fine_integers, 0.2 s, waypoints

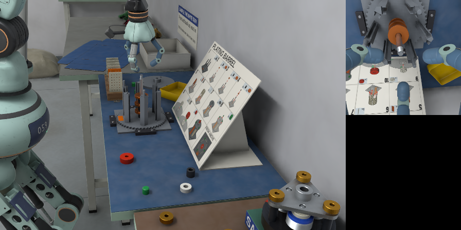R 383 59 193, 3 10 -99, 21 97 11, 55, tips 0 -36 137, 30 18 136, -31 18 136. Base. Camera 585 -1061 556, -8 90 -43, 99 10 3
38316,5856,19265,3339,30958,1668,5477,0,-3555,13669,3050,1786,13618,-3056,1759,13626,0,0,0

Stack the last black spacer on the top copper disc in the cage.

38321,5860,19255,3338,30958,1669,11152,0,-7055,14769,6150,3586,14818,-6156,3559,14826,11,-18,0
